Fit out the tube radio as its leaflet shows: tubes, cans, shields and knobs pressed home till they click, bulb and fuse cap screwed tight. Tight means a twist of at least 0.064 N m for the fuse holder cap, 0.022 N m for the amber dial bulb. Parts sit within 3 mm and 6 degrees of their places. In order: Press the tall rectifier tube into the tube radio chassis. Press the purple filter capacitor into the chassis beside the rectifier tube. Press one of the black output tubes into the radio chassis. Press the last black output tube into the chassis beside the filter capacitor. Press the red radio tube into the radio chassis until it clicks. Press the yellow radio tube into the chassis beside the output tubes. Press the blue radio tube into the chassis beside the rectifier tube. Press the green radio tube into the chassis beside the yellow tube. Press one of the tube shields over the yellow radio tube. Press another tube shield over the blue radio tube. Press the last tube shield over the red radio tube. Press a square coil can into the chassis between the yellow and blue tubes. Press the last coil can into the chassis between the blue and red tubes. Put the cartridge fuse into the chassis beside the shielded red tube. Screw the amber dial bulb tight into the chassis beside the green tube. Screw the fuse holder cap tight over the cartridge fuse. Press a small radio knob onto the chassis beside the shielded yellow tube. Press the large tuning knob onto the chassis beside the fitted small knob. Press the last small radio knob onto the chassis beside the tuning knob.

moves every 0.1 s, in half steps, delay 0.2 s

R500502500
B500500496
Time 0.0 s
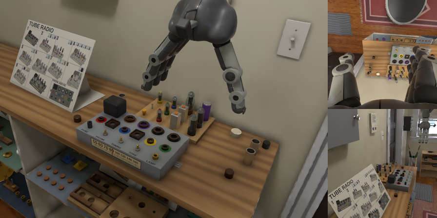C531 R520559369500600500413500550152t500408676i530590678m500590678r470590678e438447335

B500500486
B500500473
B500500460
R502502497 B500500448
B500500439
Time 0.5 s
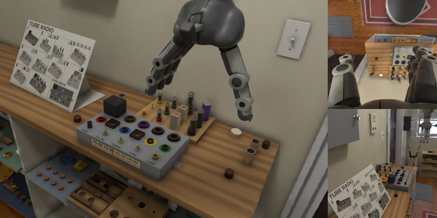C531 R524559359500600500417500556152t500408676i530590678m500590678r470590678e439448332

R499502497 B500500432
B500500428
B500500426
B500500428
B500500431
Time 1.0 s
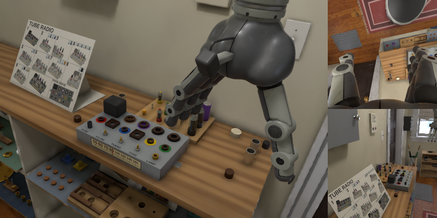C531 R530559321500600500437500578152t500408676i530590678m500590678r470590678e441447320

B500500437
B500500446
B500500457
B500500469
R500502502 B500500482
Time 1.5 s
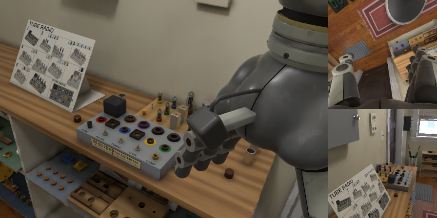C531 R528559294500600500454500589152t500408676i530590678m500590678r470590678e441447310

B502500497
R500502504 B511500515
R502504504 B524501534
R508506508 B534502549
B540502556
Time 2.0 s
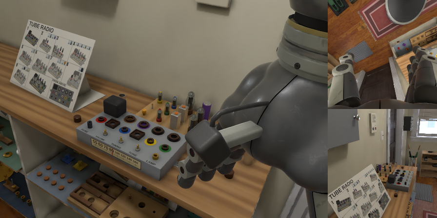C531 R533558299501600501452500588152t500408676i530590678m500590678r470590678e446447313

B540502555
B533502547
B523501533
B510500513
R496500493
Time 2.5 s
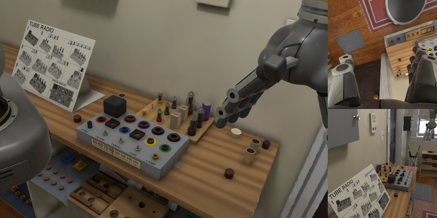C531 R551559336500600500437500577152t500408676i530590678m500590678r470590678e462448332

hold
hold
hold
hold
hold
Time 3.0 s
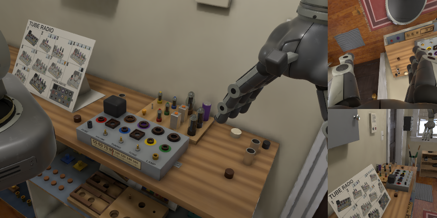C531 R551559335500600500436500577152t500408676i530590678m500590678r470590678e462447333

hold
hold
hold
Ri500506497r500506497
Ri500517492r500517492
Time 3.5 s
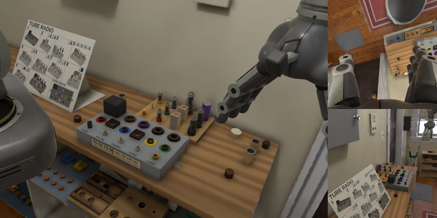C531 R550559335500600500436500577152t500408676i530590678m500590678r470590678e462447333

Ri500522488r500522488
Ri500523487r500523487
Ri500518488r500518488
Ri500514489r500514489
hold
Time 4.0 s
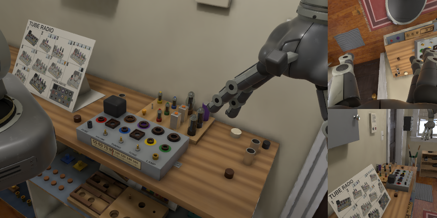C531 R550559335500600500436500577152t500407676i530617664m500590678r470617664e462447333

hold
R498496508t500504500m500496500
R498488516500498500500t500512500m500488500
R497488526501498498500
R498494532501498498500t500510499m500489499
R495500542502496499500t500508499m500490499
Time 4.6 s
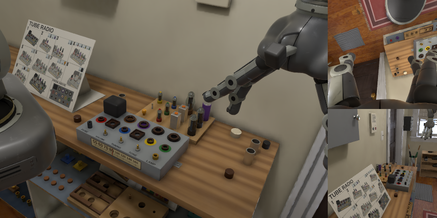C531 R550557338501600500436500577140t500417677i530621661m500580679r470621661e460447334

R495506550502494499500t500508500m500489500
R496510557502494499500t500507500m500488500
R494516563502494499500t500507500m500487500
R494518564503494497500t500507500m500488500
R494520564503494497500t500508500m500488500
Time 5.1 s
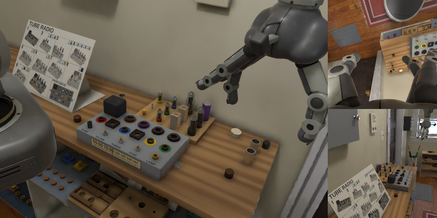C531 R549558353502600502432500573113t500427676i530621661m500564678r470621661e460447336

R494520563502494499500t500508500m500488500
R494522564502494499500t500509500m500488500
R496522563503494497500t500509500m500488500
R494522564503494497500t500510500m500488500
R492522564505494497500t500510500m500488500
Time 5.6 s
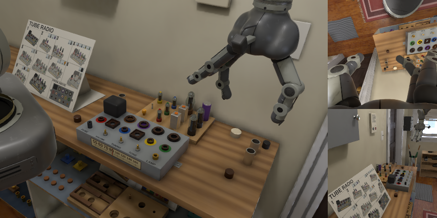C531 R547563371504600504428500569085t500438676i530621661m500546678r470621661e463448340

R494522563t500510500m500488500
R494522563502494499500t500509500m500489500
R494522564504492499500t500511500m500495500
R494522563504494499500t500512500m500496500
R494522563505494497500t500512500
